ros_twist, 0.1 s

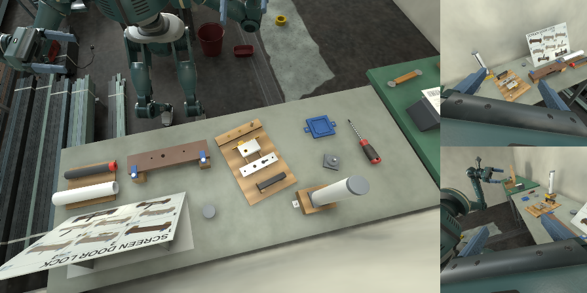R 420 -90 336, -4 97 -23, 100 4 -1, 110. L 337 418 370, 95 -10 -31, -22 -90 -39, 110. Base. Camera 894 358 740, -38 -3 -92, 2 100 -3

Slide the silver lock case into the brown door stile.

right_twist: {linear: {x: 0.000, y: 0.000, z: 0.000}, angular: {x: 0.00, y: 0.00, z: 0.00}}
right_gripper: {position: 0.110}
left_twist: {linear: {x: 0.000, y: 0.000, z: 0.000}, angular: {x: 0.00, y: 0.00, z: 0.00}}
left_gripper: {position: 0.110}
cmd_vel: {linear: {x: 0.103, y: 0.108}, angular: {z: 0.02}}
